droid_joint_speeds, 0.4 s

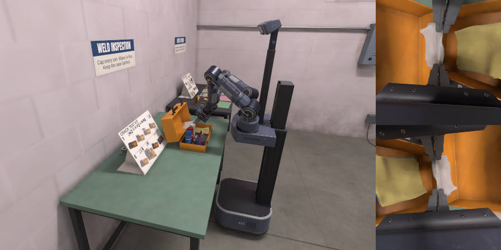R joints 35 61 47 126 -142 39 17, 475 -70 118, 56 38 -73, 79 1 61, 2. L joints -13 53 14 121 -128 42 46, 474 20 119, 61 -10 -79, -79 0 -61, 2. Torso joints 594. Base. Camera 129 1594 804, 23 -89 -40, -97 -26 2

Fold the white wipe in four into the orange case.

[0.01, 0.03, -0.05, 0.09, 0.08, 0.01, 0.02, 0.97, 0.00, 0.04, 0.03, 0.09, 0.08, -0.03, 0.02, 0.97, 0.000, 0.000, 0.000, 0.000]
